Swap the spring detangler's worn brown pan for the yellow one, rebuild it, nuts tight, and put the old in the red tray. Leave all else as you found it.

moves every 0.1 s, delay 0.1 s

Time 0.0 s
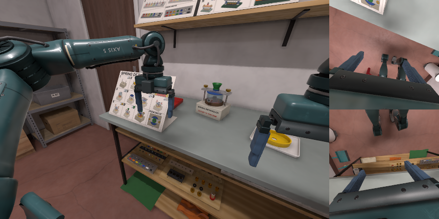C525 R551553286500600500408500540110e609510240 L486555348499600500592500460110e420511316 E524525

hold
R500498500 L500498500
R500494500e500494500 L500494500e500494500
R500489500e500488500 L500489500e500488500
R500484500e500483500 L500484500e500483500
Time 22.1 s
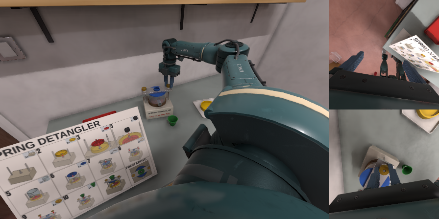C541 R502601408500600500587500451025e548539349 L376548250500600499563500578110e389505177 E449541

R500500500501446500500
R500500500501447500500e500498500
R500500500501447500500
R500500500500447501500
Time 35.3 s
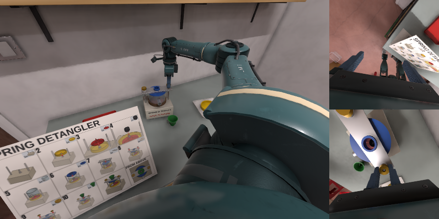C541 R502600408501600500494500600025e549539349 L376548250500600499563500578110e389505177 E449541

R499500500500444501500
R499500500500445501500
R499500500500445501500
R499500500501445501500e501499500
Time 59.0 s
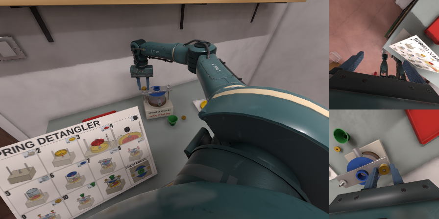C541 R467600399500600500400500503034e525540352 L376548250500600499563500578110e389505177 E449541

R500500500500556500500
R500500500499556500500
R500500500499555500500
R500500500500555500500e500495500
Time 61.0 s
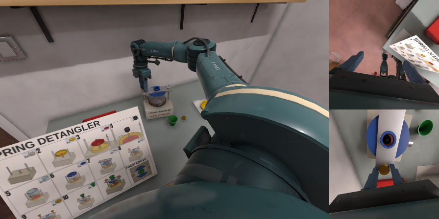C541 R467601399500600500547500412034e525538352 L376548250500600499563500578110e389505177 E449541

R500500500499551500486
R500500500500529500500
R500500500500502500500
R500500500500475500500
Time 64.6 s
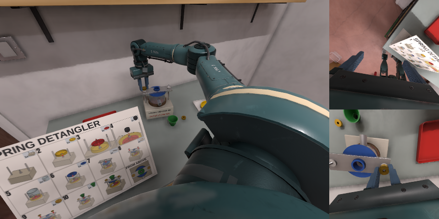C541 R467600399500600500416500446025e525541352 L376548250500600499563500578110e389505177 E449541

R500500500500509500509
R500500500500527500500
R500500500500545500500e500497500
R500500500500554500500
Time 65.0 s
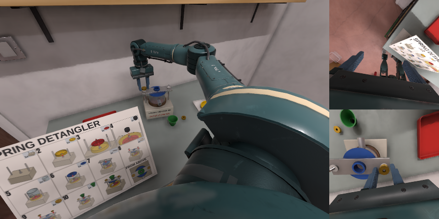C541 R467600399500600500407500464034e525541352 L376548250500600499563500578110e389505177 E449541

R500500500500555500500
R500500500500555500500
R500500500500555500500
R500500500500555500500
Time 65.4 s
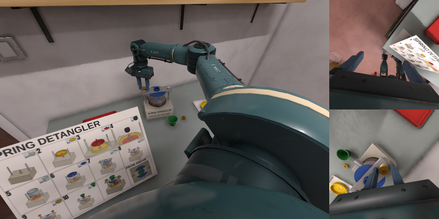C541 R467601399500600500410500544034e525540352 L376548250500600499563500578110e389505177 E449541

R500500500499556500500e500497499
R500500500499556500500
R500499500500555500500
R500500500500555500500
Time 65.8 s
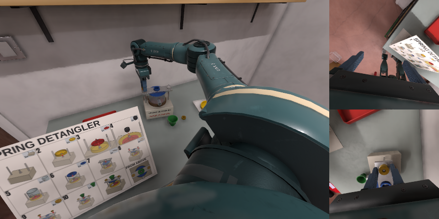C541 R467600399500600500473500596034e525539352 L376548249500600499563500578110e389505177 E449541

R500500500500555500500
R500500500500555500500
R500500500500555500500
R500500500499555500500e498495500
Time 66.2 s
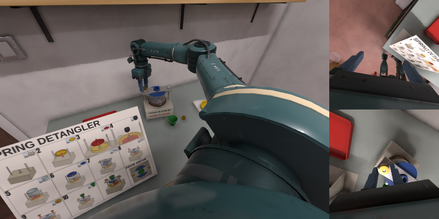C541 R467600399500600500553500585034e525539352 L376548250500600499563500578110e389505177 E449541

R500500500499555500500
R500499500500555500500
R500500500500555499500
R500500500500555499500
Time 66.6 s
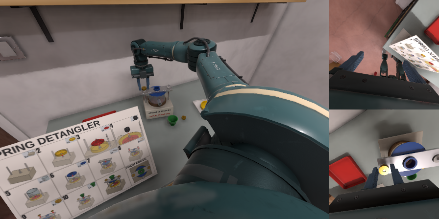C541 R467600399500600500598500518034e525538352 L376548250500600499563500578110e389505177 E449541

R500500500499555500500
R500500500499555500500
R500500500500556500500
R500500500500556500500
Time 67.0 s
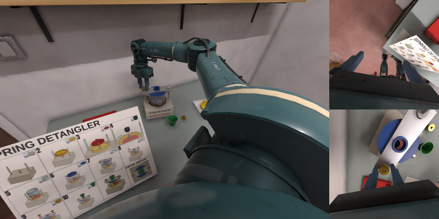C541 R467600399500600500579500439034e525538352 L376548250500600499563500578110e389505177 E449541

R500500500500555500500
R500500500499555500500
R500500500499551500486e498496500
R500500500500529500500
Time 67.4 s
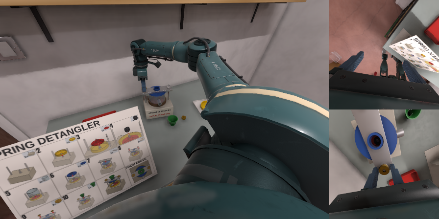C541 R467600399500600500507500400034e525538352 L376548250500600499563500578110e389505177 E449541

R500500500500502500500
R500500500500474500500
R500500500500454500500
R500500500500446500494
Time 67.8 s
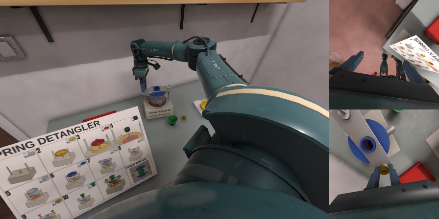C541 R467600399500600500499500400025e525537352 L376548250500600499563500578110e389505177 E449541

R500500500501445500500
R500500500501445500500
R500500500501445500500
R500500500501445500500
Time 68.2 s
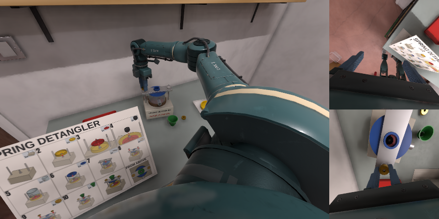C541 R467600399500600500572500431025e525538352 L376548250500600499563500578110e389505177 E449541

R500500500501444501500e500498501
R500500500500444501500
R500500500500445501500
R500500500501445501500
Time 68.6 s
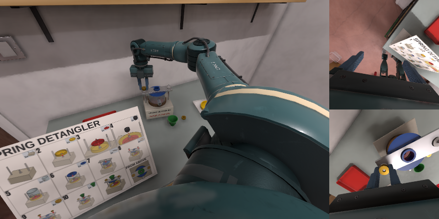C541 R467600399500600500600500508025e525538352 L376548250500600499563500578110e389505177 E449541

R500500500501445501500
R500500500500445501500
R500500500500445500500
R500500500500444500500
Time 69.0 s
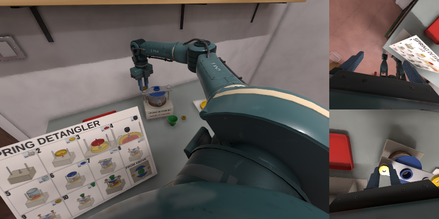C541 R467600399500600500561500579025e525539352 L376548250500600499563500578110e389505177 E449541

R500500500500444501500
R500500500500445501500e500497500
R500500500500445500500
R500500500501445500500
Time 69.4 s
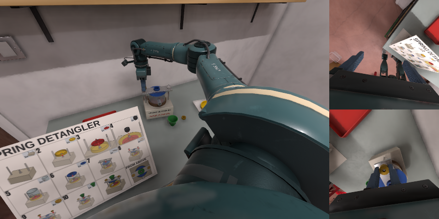C541 R467600399500600500482500598025e525539352 L376548250500600499563500578110e389505177 E449541

R500500500500445501500
R500500500500445501500
R500500500501445501500
R500500500501445501500
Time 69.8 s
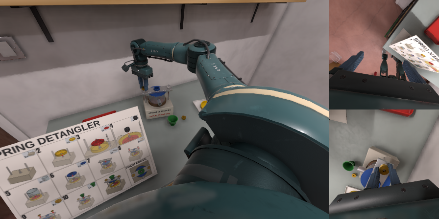C541 R467600399500600500415500553025e525539352 L376548250500600499563500578110e389505177 E449541

R500500500500444501500
R500500500500444500500
R500500500501449501500
R500500500500468501500
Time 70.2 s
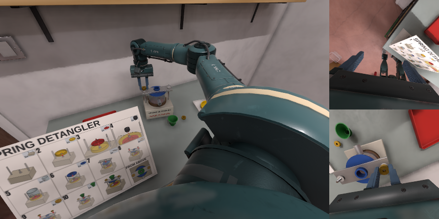C541 R467600399501600500404500472025e525540352 L376548250500600499563500578110e389505177 E449541

hold
R500500500500498500500
hold
R500500500500501500510
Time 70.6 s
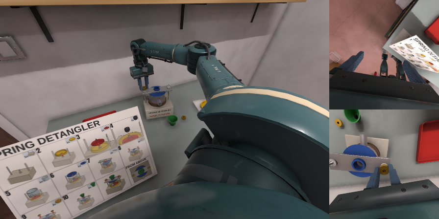C541 R467600399500600500416500446025e525541352 L376548250500600499563500578110e389505177 E449541

R500500500500503500509
R500500500500509500500e499495500
R500500500500527500500
R500499500500545500500
